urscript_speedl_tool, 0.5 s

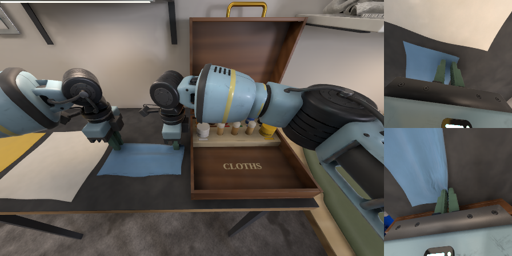R -54 349 286, 0 100 1, -1 -1 100, 6. L -255 343 284, 0 100 0, -2 1 100, 14. Base. Head 0 43. Camera 364, 0 68 73, 100 0 0

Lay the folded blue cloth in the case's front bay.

speedl(in_tool([0.000, 0.000, 0.000, 0.00, 0.00, 0.00]), a=5) # right
rq_move(239) # right
speedl(in_tool([0.000, 0.014, -0.002, 0.06, -0.02, 0.00]), a=5) # left
rq_move(189) # left
set_base([0.000, 0.000, 0.000])
set_head([0.00, 0.00])
